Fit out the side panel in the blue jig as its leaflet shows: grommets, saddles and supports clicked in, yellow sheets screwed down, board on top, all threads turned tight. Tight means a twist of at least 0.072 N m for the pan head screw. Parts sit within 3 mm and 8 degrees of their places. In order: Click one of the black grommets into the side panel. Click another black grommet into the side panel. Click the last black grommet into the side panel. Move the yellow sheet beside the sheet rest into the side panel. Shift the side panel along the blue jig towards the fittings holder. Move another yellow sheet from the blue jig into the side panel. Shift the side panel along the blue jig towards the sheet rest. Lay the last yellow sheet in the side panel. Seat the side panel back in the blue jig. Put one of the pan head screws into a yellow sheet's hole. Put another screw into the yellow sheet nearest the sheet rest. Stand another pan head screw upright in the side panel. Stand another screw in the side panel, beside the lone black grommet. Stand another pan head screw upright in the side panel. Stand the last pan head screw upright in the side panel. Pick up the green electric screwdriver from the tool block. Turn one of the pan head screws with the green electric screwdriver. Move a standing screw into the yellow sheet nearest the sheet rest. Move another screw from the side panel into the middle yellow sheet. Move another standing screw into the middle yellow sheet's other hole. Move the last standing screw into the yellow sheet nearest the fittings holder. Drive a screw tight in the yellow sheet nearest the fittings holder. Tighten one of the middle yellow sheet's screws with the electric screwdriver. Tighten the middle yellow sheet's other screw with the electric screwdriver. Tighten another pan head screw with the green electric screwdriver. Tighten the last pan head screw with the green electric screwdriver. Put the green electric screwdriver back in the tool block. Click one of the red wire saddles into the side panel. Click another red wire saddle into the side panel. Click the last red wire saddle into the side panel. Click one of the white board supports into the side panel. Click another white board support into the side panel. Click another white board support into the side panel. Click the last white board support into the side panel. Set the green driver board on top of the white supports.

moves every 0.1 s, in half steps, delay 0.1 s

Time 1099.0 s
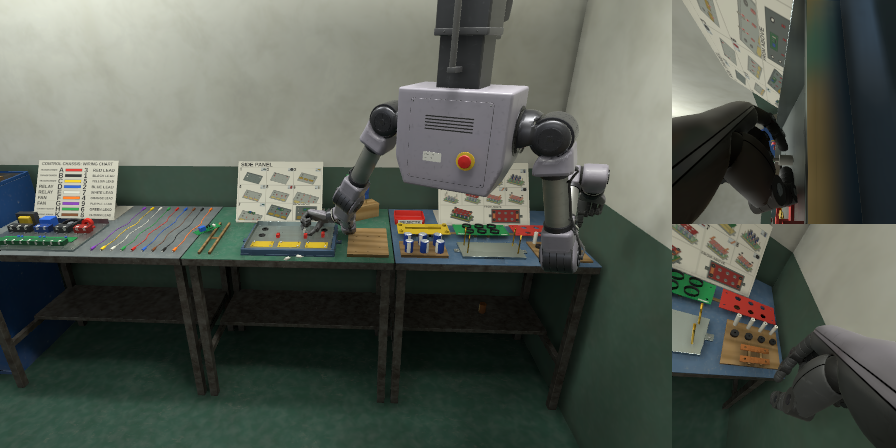C524 R712651584500600500556500583003t515533624i522560626m505543575r489540566l473538560e656643508 L464699677428562470556527422010t516471609i522436610m505457574r489460566l473462559e513633602

L500500500501500498500
L498500499505502487500
L496498499510502476500
L494498498514500471500
L498498499514500469500
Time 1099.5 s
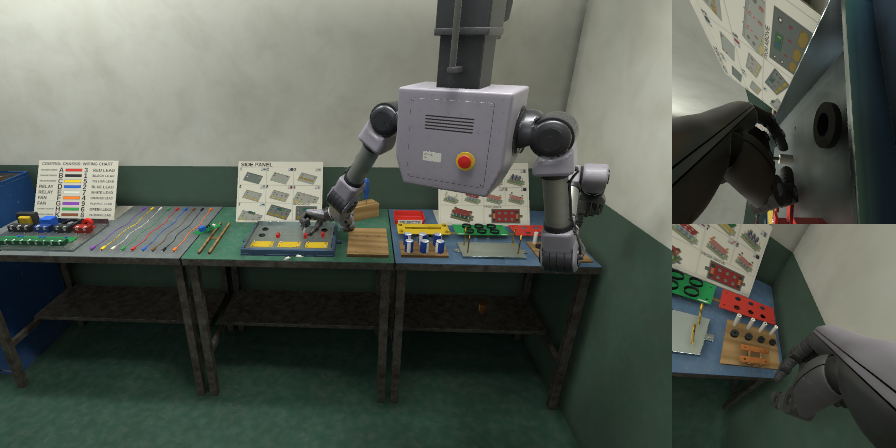C524 R712651584500600500556500583003t515533624i522560626m505543575r489540566l473538560e656643508 L464700677436572475558525422009t516471609i522436610m505457574r489460566l473462559e507633598

L500498500512502468500
L499498498512502470500
L496498499514502469500
L496498499514502469500
L496498499512500470500
